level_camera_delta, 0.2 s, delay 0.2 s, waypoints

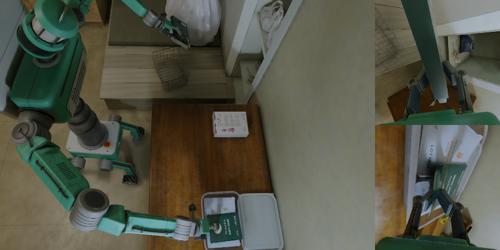R 177 1202 74, 67 74 5, 74 -67 7, 2. L 5 1264 1207, 72 68 12, 67 -73 12, 23. Base. Camera 1787, 5 91 42, 100 -5 0

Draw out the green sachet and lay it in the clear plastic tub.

R500500500500500500498 L499511503500501500493 B500501500
